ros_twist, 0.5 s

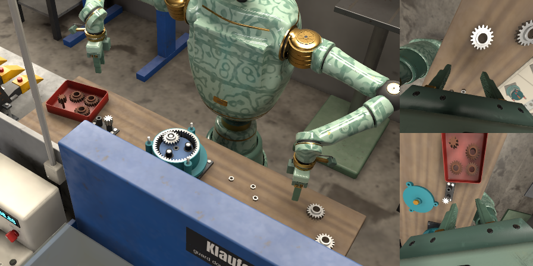R 333 -400 223, 0 1 -100, -88 -47 -1, 42. L 330 401 80, 0 -2 -100, 94 33 -1, 69. Base. Camera 1424 693 1404, -60 -37 -71, -54 84 3

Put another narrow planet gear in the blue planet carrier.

right_twist: {linear: {x: 0.000, y: 0.001, z: 0.000}, angular: {x: 0.00, y: 0.00, z: 0.00}}
right_gripper: {position: 0.042}
left_twist: {linear: {x: -0.022, y: 0.129, z: -0.034}, angular: {x: 0.00, y: 0.00, z: 0.27}}
left_gripper: {position: 0.069}
cmd_vel: {linear: {x: 0.000, y: 0.000}, angular: {z: 0.000}}
